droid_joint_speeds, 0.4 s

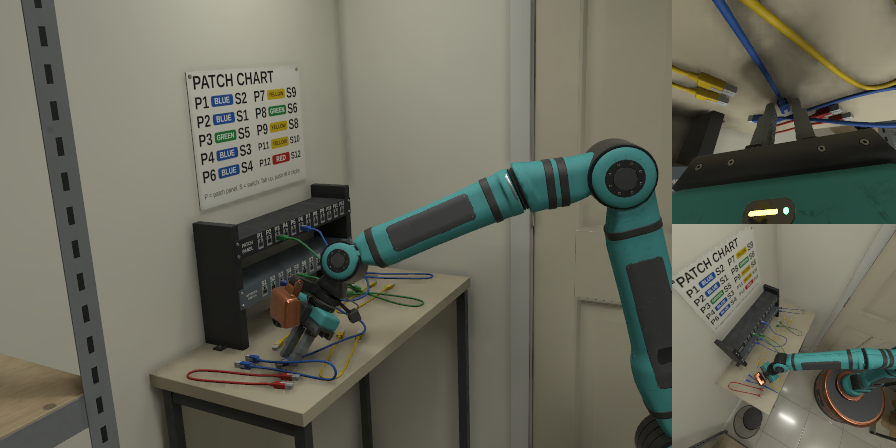R joints -29 9 104 23 38 -59, 717 420 19, 34 46 -82, -92 34 -19, 23. Camera -175 1374 599, 60 -76 -23, -79 -61 -6

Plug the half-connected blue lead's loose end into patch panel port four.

[0.00, 0.00, -0.01, 0.00, 0.01, 0.00, 1.00]
